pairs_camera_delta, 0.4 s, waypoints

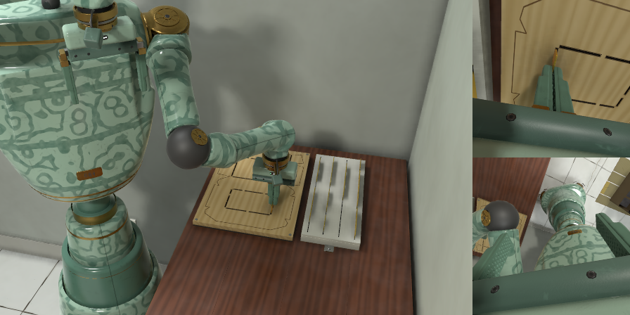R -225 -120 918, 0 81 59, -93 22 -30, 110. L 101 114 1411, 0 81 59, -97 -14 19, 1. Base. Camera 961, 0 -80 -59

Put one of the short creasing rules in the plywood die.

R: position x=+0 y=+0 z=+0 rotation rx=-0.1 ry=+0.1 rz=-0.1 | L: position x=-1 y=+2 z=+2 rotation rx=+0.0 ry=-0.5 rz=-0.3 grip=-1 | base forward=+0 left=+0 turn_left=+0.0
